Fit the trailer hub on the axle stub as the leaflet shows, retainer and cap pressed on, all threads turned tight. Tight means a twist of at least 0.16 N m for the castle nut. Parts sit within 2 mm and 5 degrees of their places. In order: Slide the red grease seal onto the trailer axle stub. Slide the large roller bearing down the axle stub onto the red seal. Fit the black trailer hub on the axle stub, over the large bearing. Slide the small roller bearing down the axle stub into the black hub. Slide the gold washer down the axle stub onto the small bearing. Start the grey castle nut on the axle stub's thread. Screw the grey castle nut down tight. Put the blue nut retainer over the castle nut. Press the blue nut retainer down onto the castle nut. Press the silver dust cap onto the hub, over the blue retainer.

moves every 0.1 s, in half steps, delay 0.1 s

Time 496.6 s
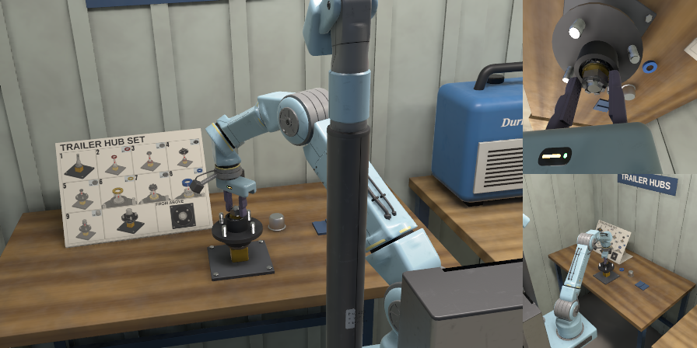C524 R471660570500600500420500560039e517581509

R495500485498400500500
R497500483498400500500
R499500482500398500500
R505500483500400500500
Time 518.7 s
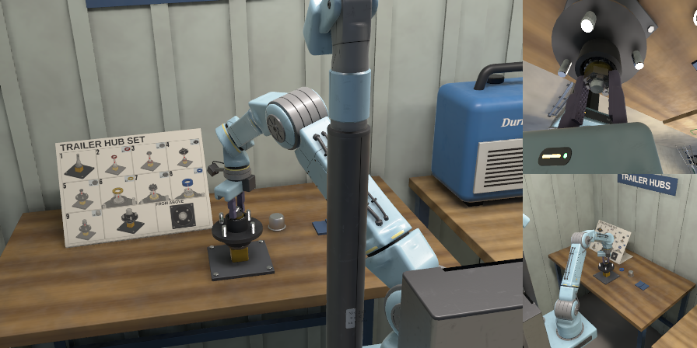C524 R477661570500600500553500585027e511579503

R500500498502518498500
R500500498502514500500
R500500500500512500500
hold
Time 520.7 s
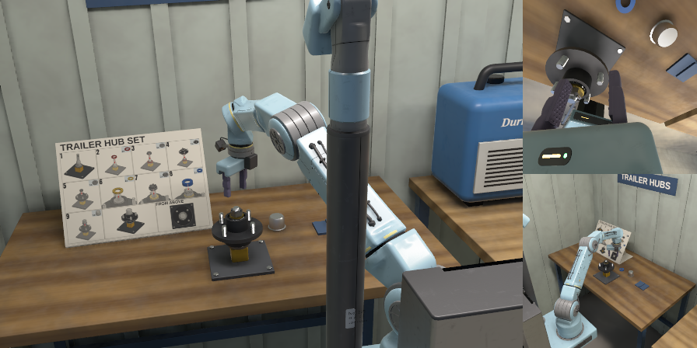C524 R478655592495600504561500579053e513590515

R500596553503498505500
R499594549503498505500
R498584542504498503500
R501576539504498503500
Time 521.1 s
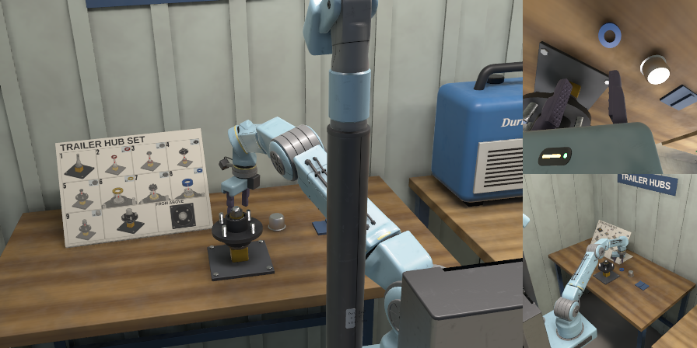C524 R478675604492599506559500581053e512606526

R501556529
R499532516502498502500
R499514506
hold
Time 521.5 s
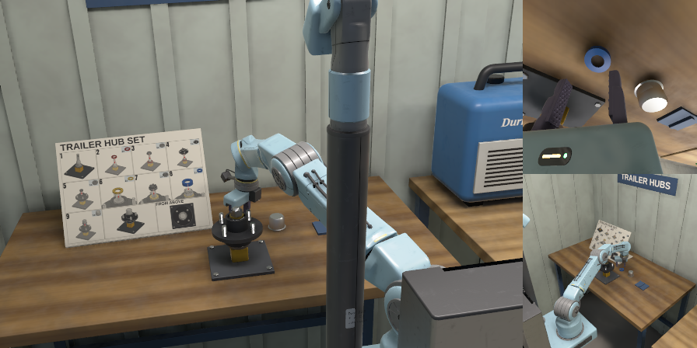C524 R478686609490599507558500581053e513617531

hold
R500500500
hold
R500510502
R497522504
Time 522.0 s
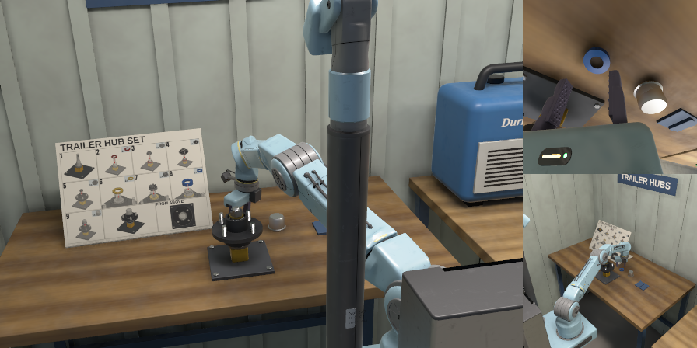C524 R478686609490599507558500581053e513618532

R497534504
R497536504
R497532504
R497526504
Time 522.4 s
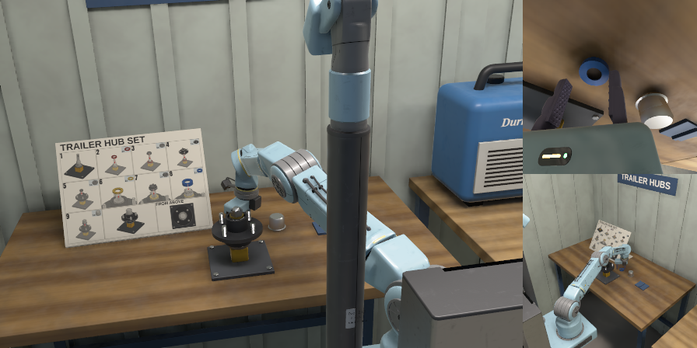C524 R478693610490599507558500581053e513622533

R498514502
hold
hold
R500500500500500500460
R500500500500500500460
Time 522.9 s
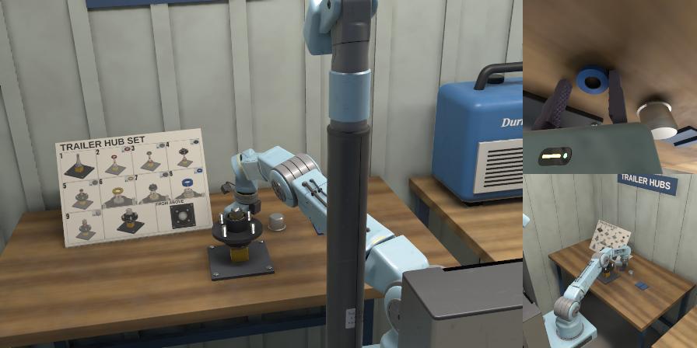C524 R477696610490599507558500581053e512625534

R500500500500500500460
R500500500500500500460
R500500500500500500490
R500500500500500500490
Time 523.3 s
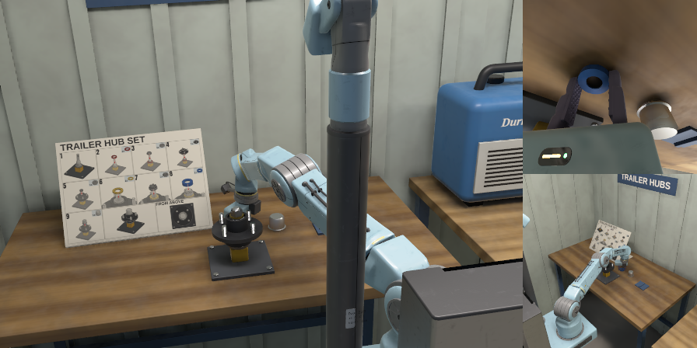C524 R477696610490599507558500581037e512625534

R500498500500500500490
R500490500
R500476500
R499454494
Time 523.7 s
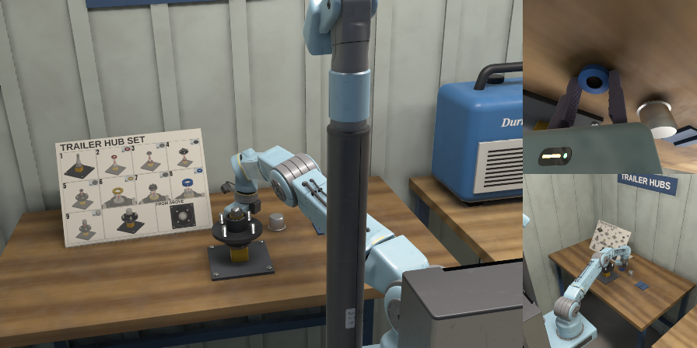C524 R477695610490599507558500581037e512625533

R501434486
R501418474
R501410462e505410462
R500408455e510410457
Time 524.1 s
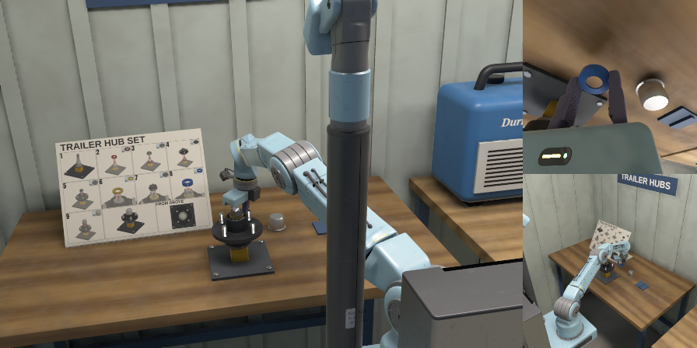C524 R477682607490599507558500581037e512614530

R501408453
R501414449
R501418441
R502434427
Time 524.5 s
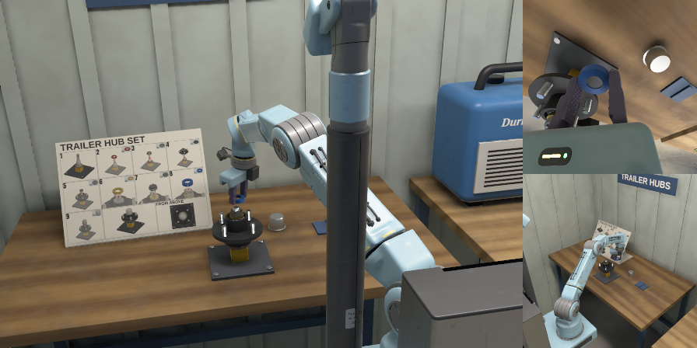C524 R478662597490599507558500582037e514595520

R502456415
R502480413
R502500423
R502510445
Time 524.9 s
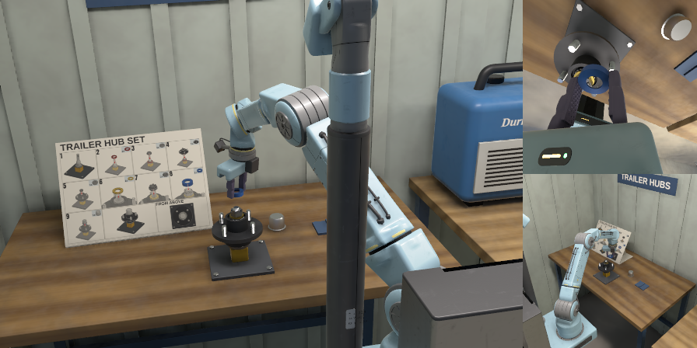C524 R478652579490599507558500582037e516578505

R500508465
R501504484
hold
hold
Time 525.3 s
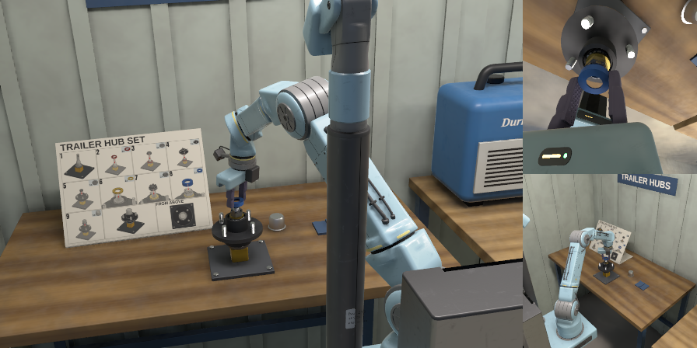C524 R478653571490599507558500581037e516573499

hold
R498510502
R498518502
R498524502
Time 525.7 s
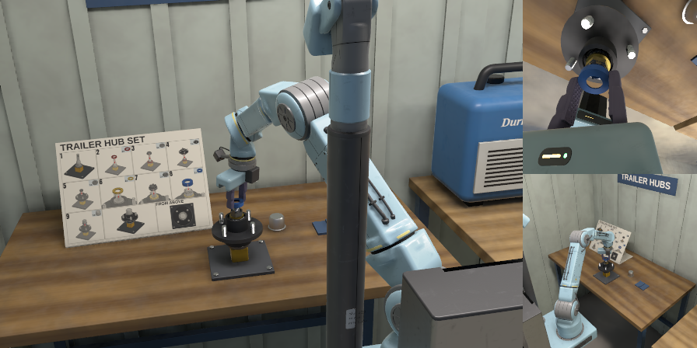C524 R478655571490599507558500581037e516574499

R500524500502502500500
R500526500
R498524500500500500500
R498526502
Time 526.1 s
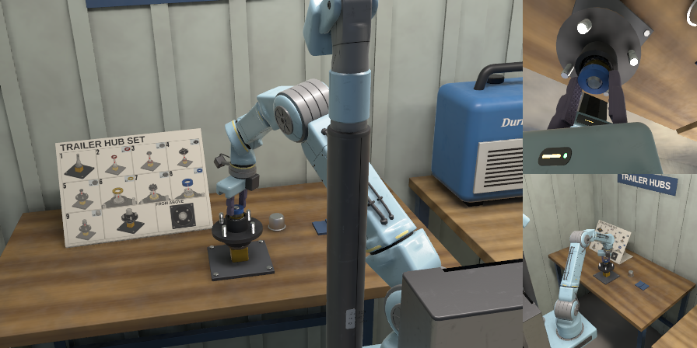C524 R478659571490599508559500581037e515575500

R498532502
R498532502
hold
hold
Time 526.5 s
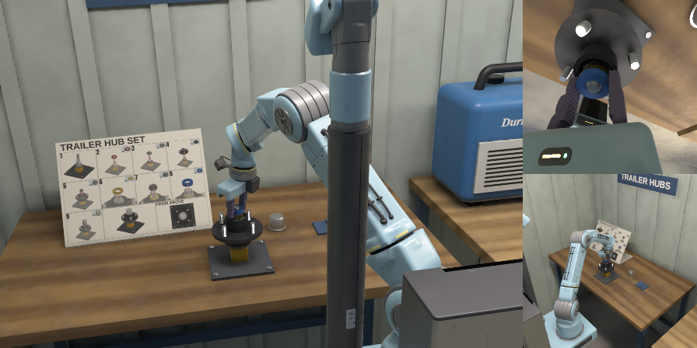C524 R478661571489599507558501581037e515576501

R500508500
R500498500
R500496500
hold
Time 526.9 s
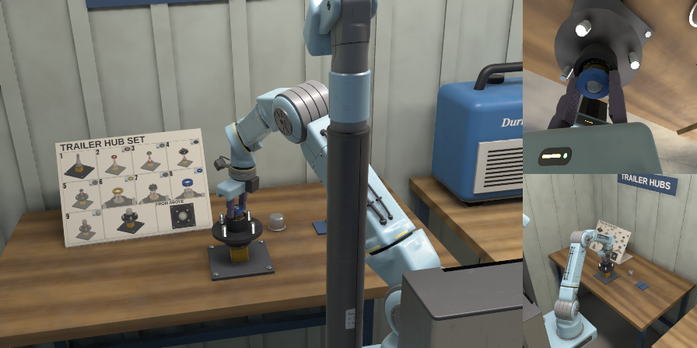C524 R478660571490599507558500581037e515576501

hold
hold
R500502500500500500510
R500504500
R500504500
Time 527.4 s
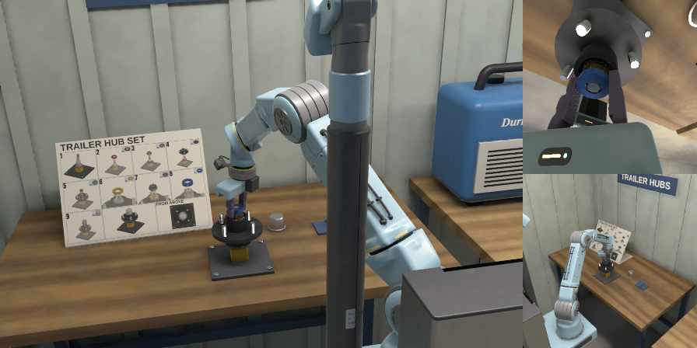C524 R478660571490599507558500581040e515576500

hold
R502492502
R504482503
R504476503
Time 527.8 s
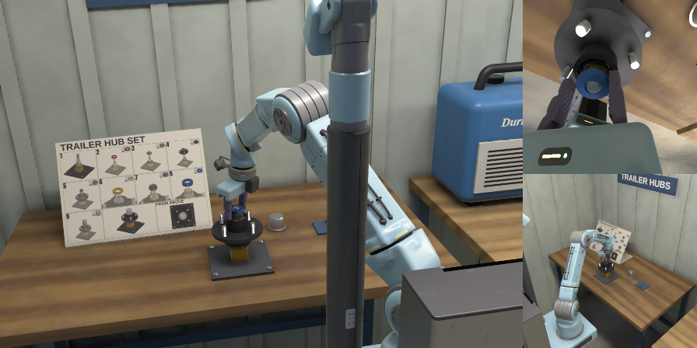C524 R478660571490599507558500581047e515576501

R502476500
R500484500
hold
hold
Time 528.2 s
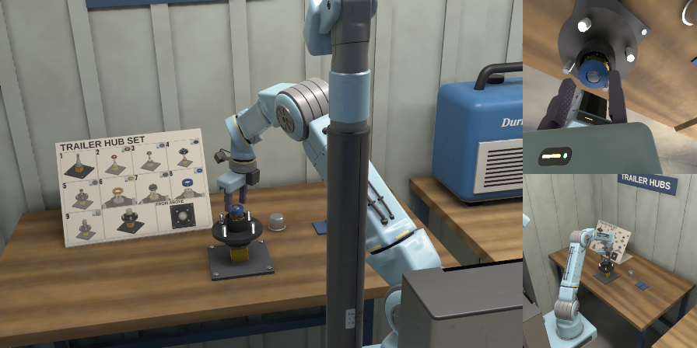C524 R478655571490599507558500581047e516574500

hold
R494502499500500500476
R489502496
R487500495
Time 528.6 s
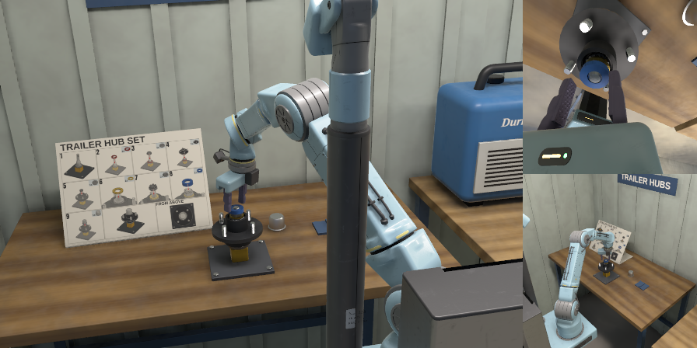C524 R477656571490599507558500581043e515575500

R489498496
R492500499
hold
hold
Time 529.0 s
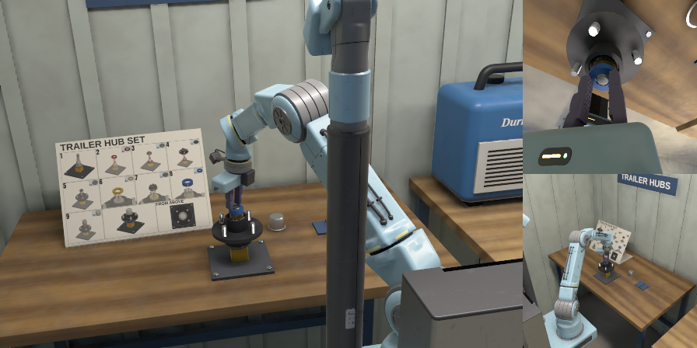C524 R475656570490599507558500581023e514575499

hold
R500506500
R500512500
R500518500
R500524500
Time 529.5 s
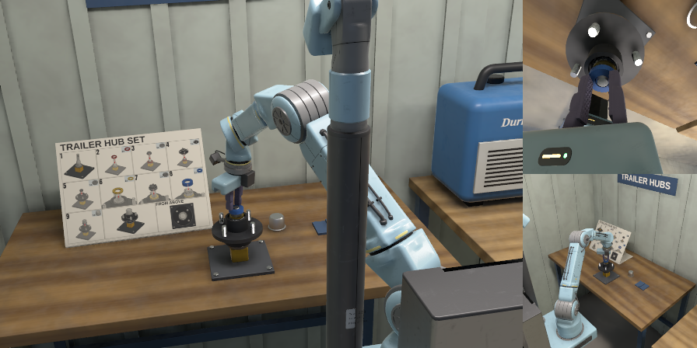C524 R475656570490599508558500581023e514575499

R500530500
R500536500
hold
hold
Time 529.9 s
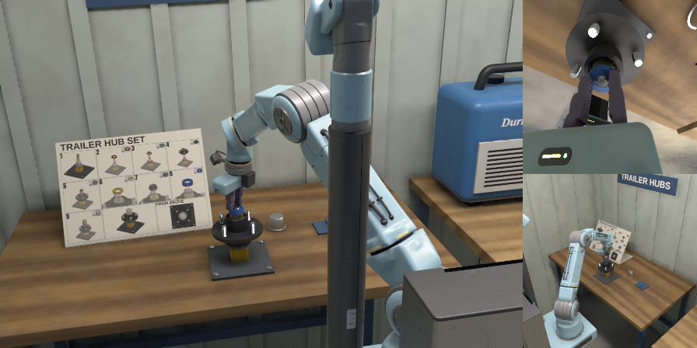C524 R475657570489599508558500581023e514575500

R498524500
R500514500
R500502500
R500494500
R500492500
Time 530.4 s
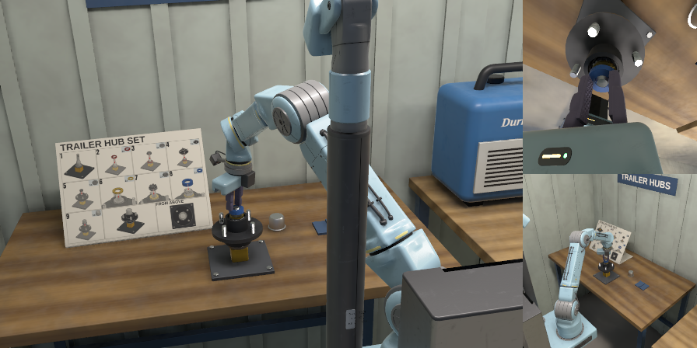C524 R475657570490599507558500581023e514575499

hold
hold
hold
R506500501500500500524
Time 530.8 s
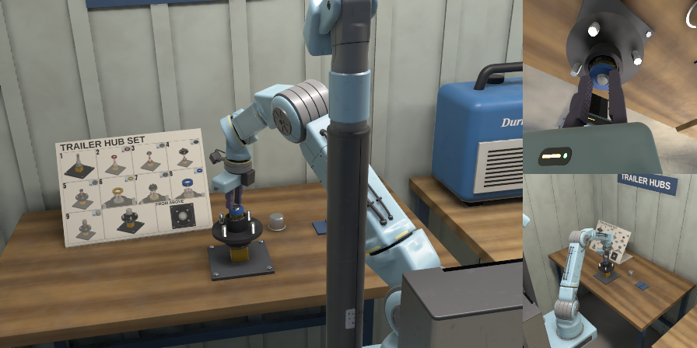C524 R475656570490599507558500581023e514575499

R511500504
R513500505
R511502504
R507508503
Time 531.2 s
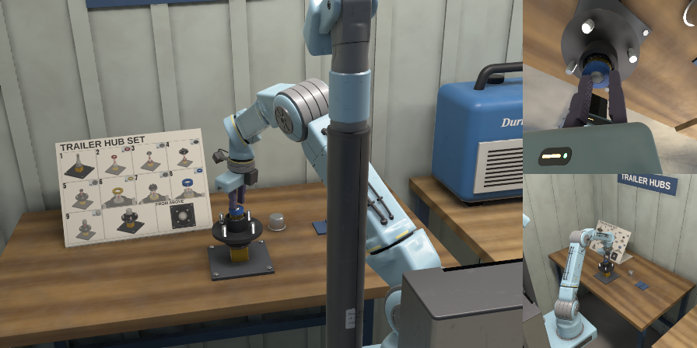C524 R477656571490599507558500581023e515575499

R504514501
R498516498
R497514495
hold
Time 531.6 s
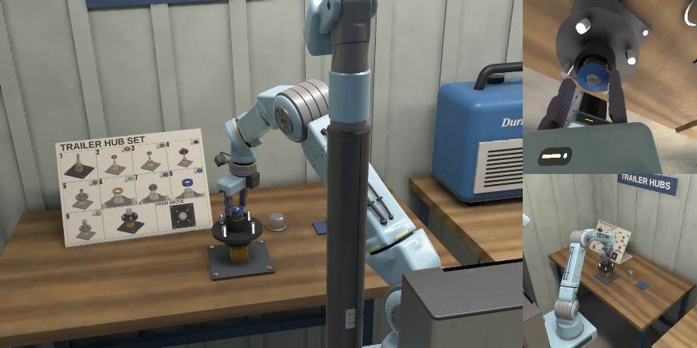C524 R478658571490599507558500581047e515575500

hold
R500502500
hold
R500500500500500500460
